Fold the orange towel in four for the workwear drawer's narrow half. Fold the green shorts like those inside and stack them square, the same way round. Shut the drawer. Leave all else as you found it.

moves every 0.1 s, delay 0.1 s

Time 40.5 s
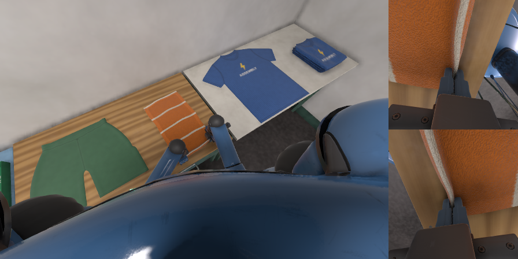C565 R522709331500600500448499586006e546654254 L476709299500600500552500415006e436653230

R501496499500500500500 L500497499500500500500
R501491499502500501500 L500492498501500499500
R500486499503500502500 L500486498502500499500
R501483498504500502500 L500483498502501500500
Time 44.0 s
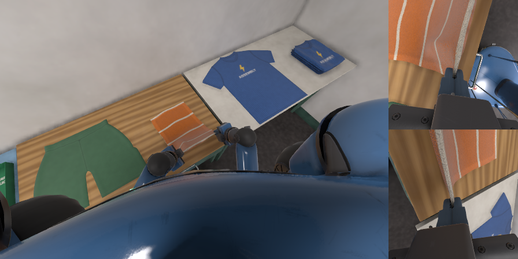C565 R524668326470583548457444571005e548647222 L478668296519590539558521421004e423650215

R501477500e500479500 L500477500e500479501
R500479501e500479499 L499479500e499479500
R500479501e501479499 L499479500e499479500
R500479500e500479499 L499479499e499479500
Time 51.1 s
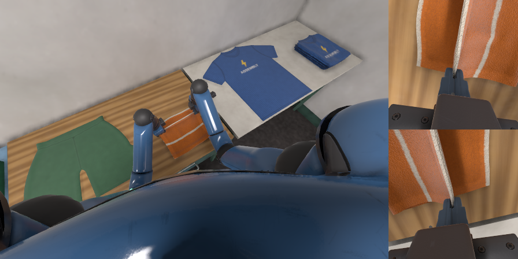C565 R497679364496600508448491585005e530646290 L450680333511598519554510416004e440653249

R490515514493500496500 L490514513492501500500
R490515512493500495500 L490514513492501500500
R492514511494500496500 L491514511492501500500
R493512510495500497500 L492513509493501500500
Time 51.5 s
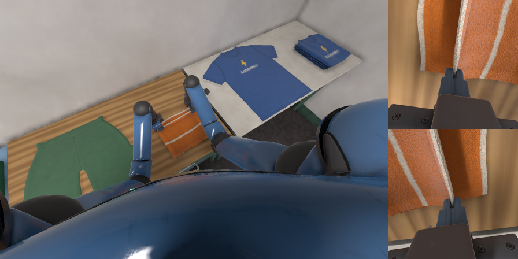C565 R493686370502600497448504585005e525640300 L446686339511599506552499414004e439651259

R495509506496500497500 L494510507496501500500
R497506504497500498500 L496506504497500500500
L498502502
R500500500 L500500500
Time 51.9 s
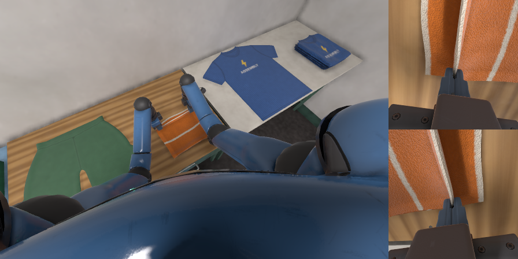C565 R490691373506599490448512585005e521635307 L443691342511599498551492414004e439649265

hold
hold
hold
hold
R500501501 L500501500499500500500
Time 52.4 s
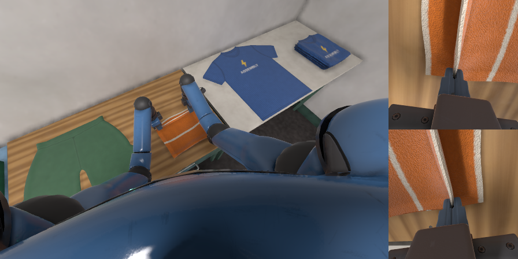C565 R490691373506599490448512585005e521635307 L443691343511599498551492414004e438649266

R499502502499500499500 L499502501498500499500
R499503503498500498500 L499504503497500499500
R498505503498500498500 L498505504496501499500
R498507504498500499500 L498507504495501498500
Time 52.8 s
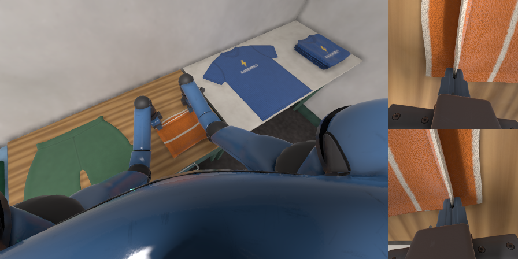C565 R490692374508599488449514585005e520633309 L443692344512599494551489415004e438648268

R498508505497500498500 L498507504495500498500
R498508505497501498500 L497507504494500499500
R498507505497500499500 L497508504494500499500
R498507505497500499500 L498507504495500498500
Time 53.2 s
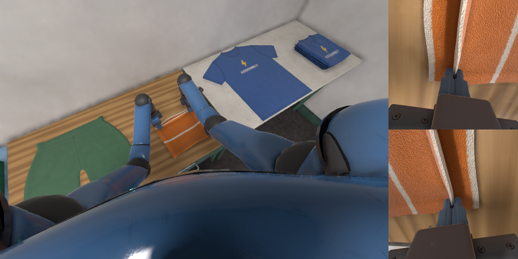C565 R488696376510598484450519584005e518629314 L442696346515598486550480416004e437646273

R498506504498500498500 L498505503496500498500
R499504503 L498504502497500499500
R500502502499500499500 L499502502498501500500
hold
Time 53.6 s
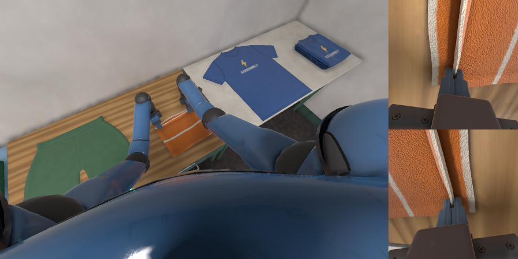C565 R488698378512598481450522584005e515623318 L441698347517597480549475417004e437643278

L500500500499500500500
L500500499
hold
R500500500500500500510 L500500500500500500510
R499500500500500500504 L499500500501500500504
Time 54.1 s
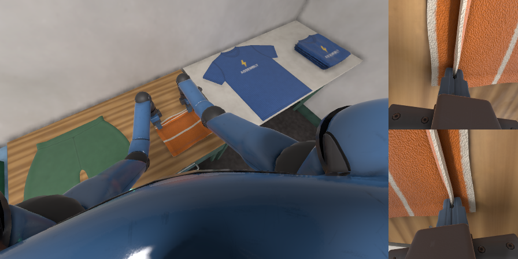C565 R488698378512597481450523583005e515622320 L441698347516596479549474417004e436643279

R499499501501500501521 L499499501501500500521
R499498502502500501500 L498498502501500501500
R499498502502500501528 L498497503502500502528
R498497503502500501500 L498497503502500502500
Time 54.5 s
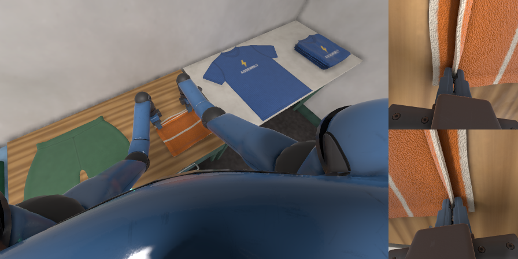C565 R487698379511598482450521584008e515623319 L441698348516597481549475417007e437643279

R498496503502500502521 L498497502502500501526
R498495502502500502500 L498496502502500501500
R499495502502500501505 L499495502502500501505
R499496501502500501500 L499495501502500501500
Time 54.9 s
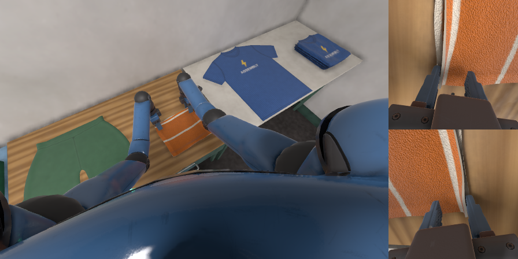C565 R487697380508599485449517584042e516624318 L440697349514598484550479416043e437643278

R499496501502500501503 L499496501502500501500
L500497500501500501500
R500497500 L500497500
hold
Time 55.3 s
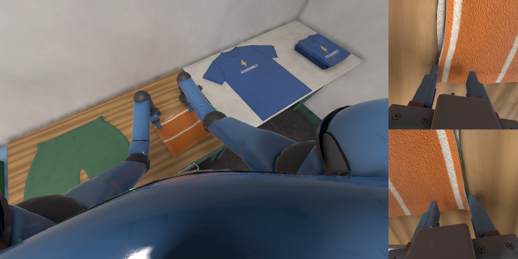C565 R486695381507599488449514585051e516626316 L439695349512598487550482415048e437644278

L500499501500500500503
hold
hold
hold
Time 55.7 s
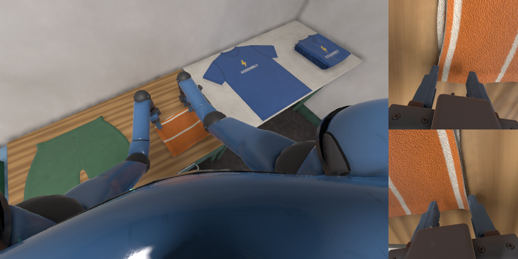C565 R486695380507599488449514585051e517626316 L439695350512598486550482415050e437643278

hold
hold
R500498496501502501500 L500499499501502500500
R501497491502504501500 L500498499501504500500
R502496484502507501500 L501497500502507501500
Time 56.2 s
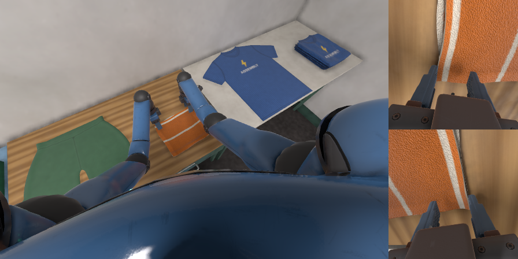C565 R486694379506599489451513586051e517627315 L440694349512598487548483414051e437644277

R502493479503511501500 L501496500502511501497
R502492474503514502500 L501496499502513500500
R502492471503515502497 L501496500503514500500
R501493471504515502500 L501496500503515501500
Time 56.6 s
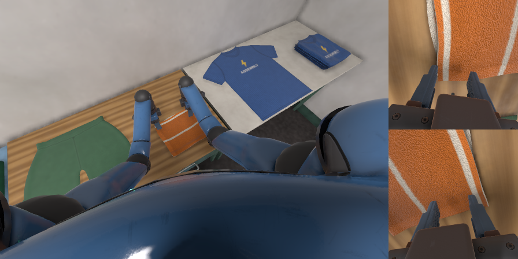C565 R487691370502600493466508594051e521637305 L440693349509599488534486407048e437644277

R500494472504515502500 L500496500503516501500
R499495472503515502500 L500497500503515500500
R498495473503515502500 L501498499503515500500
R497496474504515502500 L501498500503515501500
